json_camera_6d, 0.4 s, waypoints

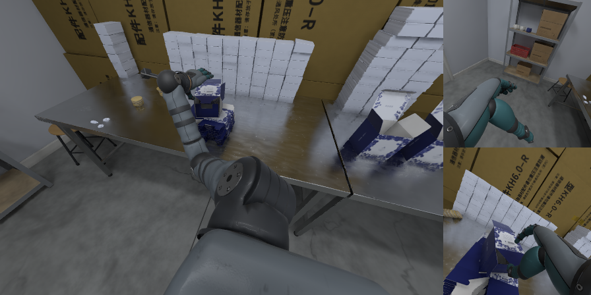R -108 -234 616, 6 23 97, 36 -91 19, 78, tips 15 17 124, 21 82 125, 4 139 114, -16 134 108, -35 118 92. L -397 176 156, -26 -5 96, 95 -20 25, 96, tips 15 12 123, 21 -106 124, 4 -106 125, -13 -107 122, -28 -104 102. Camera 545, 0 -69 -72
{"right": {"position": [-0.108, -0.234, 0.616], "rotation": [-0.930, -0.341, 0.136, 0.363, -0.912, 0.192], "gripper": 0.078, "thumb": [0.015, 0.017, 0.124], "index": [0.021, 0.082, 0.125], "middle": [0.004, 0.139, 0.114], "ring": [-0.016, 0.134, 0.108], "little": [-0.035, 0.118, 0.092]}, "left": {"position": [-0.397, 0.176, 0.156], "rotation": [-0.181, -0.978, -0.103, 0.948, -0.202, 0.245], "gripper": 0.096, "thumb": [0.015, 0.012, 0.123], "index": [0.021, -0.106, 0.124], "middle": [0.004, -0.106, 0.125], "ring": [-0.013, -0.107, 0.122], "little": [-0.028, -0.104, 0.102]}}

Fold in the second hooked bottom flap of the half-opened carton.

{"right": {"position": [-0.117, -0.248, 0.653], "rotation": [-0.812, -0.529, 0.245, 0.575, -0.798, 0.183], "gripper": 0.078, "thumb": [0.015, 0.017, 0.124], "index": [0.021, 0.082, 0.125], "middle": [0.004, 0.139, 0.114], "ring": [-0.016, 0.133, 0.108], "little": [-0.034, 0.119, 0.091]}, "left": {"position": [-0.397, 0.176, 0.156], "rotation": [-0.181, -0.978, -0.104, 0.948, -0.202, 0.245], "gripper": 0.096, "thumb": [0.015, 0.012, 0.123], "index": [0.021, -0.106, 0.124], "middle": [0.004, -0.106, 0.125], "ring": [-0.013, -0.107, 0.122], "little": [-0.028, -0.104, 0.102]}}
